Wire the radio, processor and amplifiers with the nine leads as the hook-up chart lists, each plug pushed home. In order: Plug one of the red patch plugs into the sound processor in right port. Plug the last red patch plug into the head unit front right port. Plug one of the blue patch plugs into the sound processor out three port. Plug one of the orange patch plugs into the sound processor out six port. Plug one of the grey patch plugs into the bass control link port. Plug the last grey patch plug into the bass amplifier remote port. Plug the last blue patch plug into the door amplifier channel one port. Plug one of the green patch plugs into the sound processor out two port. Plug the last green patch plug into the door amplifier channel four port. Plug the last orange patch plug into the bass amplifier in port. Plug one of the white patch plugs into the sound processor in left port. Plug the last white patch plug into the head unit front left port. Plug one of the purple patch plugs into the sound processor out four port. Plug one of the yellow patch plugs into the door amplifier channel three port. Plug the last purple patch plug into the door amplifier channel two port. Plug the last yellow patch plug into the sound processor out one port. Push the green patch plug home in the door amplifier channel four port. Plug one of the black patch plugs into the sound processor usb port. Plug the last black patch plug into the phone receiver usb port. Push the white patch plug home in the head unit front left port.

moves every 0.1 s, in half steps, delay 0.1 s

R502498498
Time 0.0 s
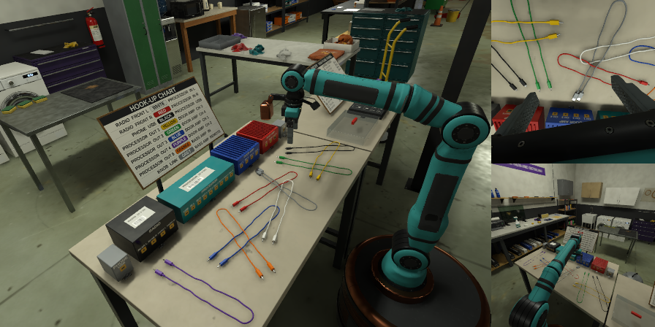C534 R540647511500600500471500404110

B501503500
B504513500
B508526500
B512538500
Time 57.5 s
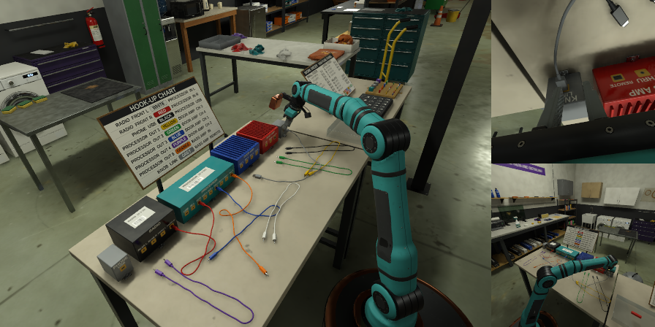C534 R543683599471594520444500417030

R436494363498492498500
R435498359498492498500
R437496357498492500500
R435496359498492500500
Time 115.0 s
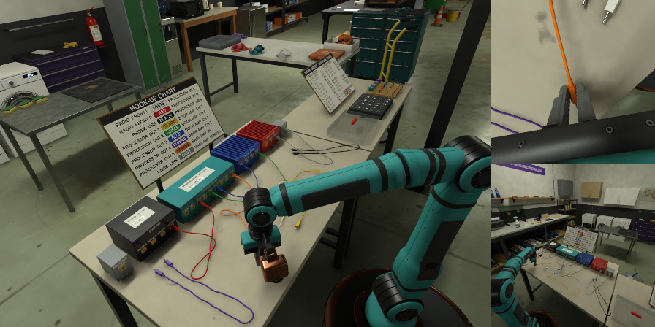C534 R502691398500600500597500526012

R516382579502526498500
R520408606502540498500
R524438630500554500500
R527460643500564500500
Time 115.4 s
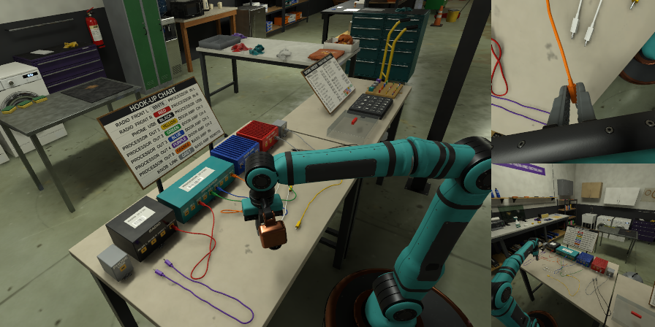C534 R504670410500600500599500513012

R529472649502568500500
R530478651502570498500
R528480651504570498500
R528482651502570500500
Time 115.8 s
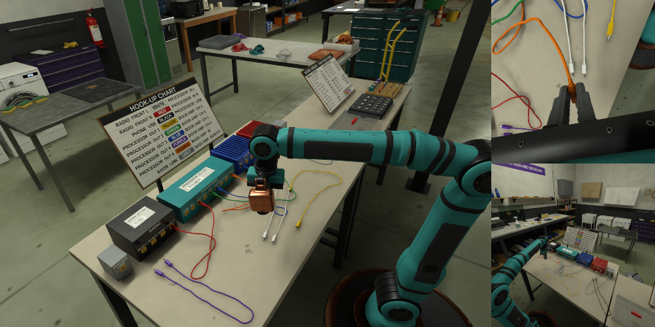C534 R509664436500600499596500473012

R528486651502568500500
R528490651502568500500
R528494651504568498500
R528498651504568498500
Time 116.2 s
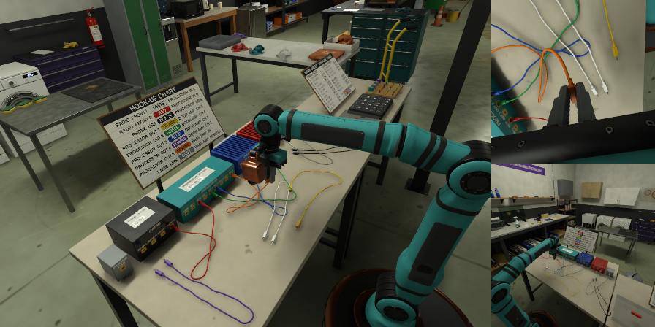C534 R513661462499600498577500436012

R530504651502566498500
R530508651502566498500
R528512651502566498500
R528516651502564498500
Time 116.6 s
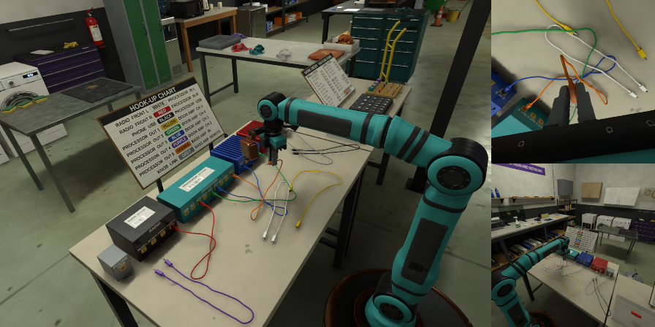C534 R518662489500600499545499411012

R529522649502564500500
R529524649502562500500
R529526647502564500500
R527526649502562498500
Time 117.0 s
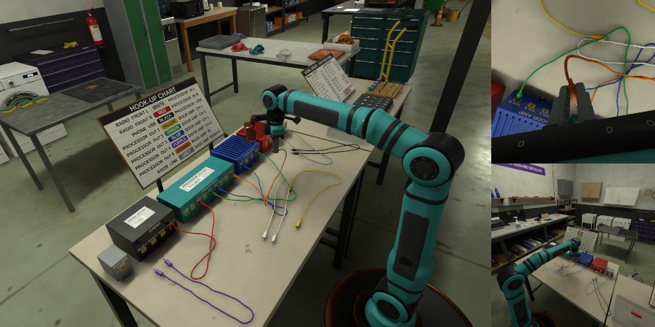C534 R523665515499600499507499400012

R529528649502562498500
R527530647502562498500
R525536640502560498500
R520548628502554498500
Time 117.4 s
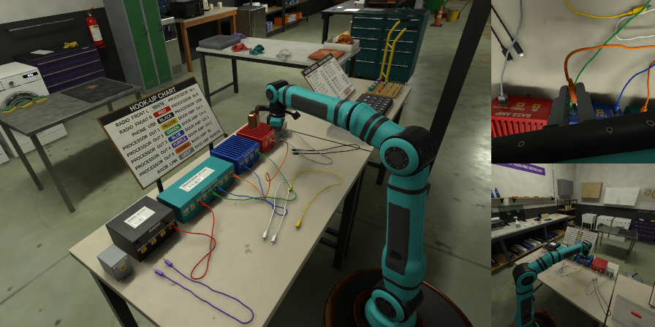C534 R527670541500600499469499405012

R508568601502540498500
R496584572502526500500
R486592545502514500500
R480588529
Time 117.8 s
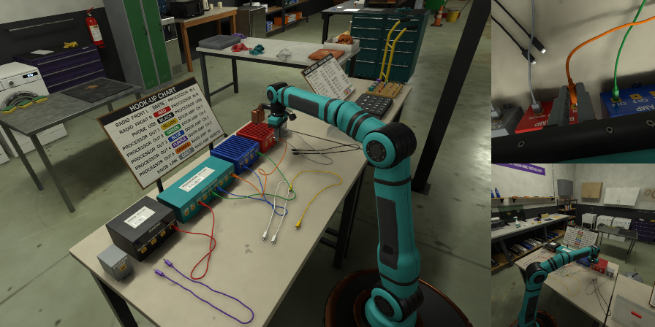C534 R529681561500600499445499417012

R474562520
R473532516
R481506511
hold
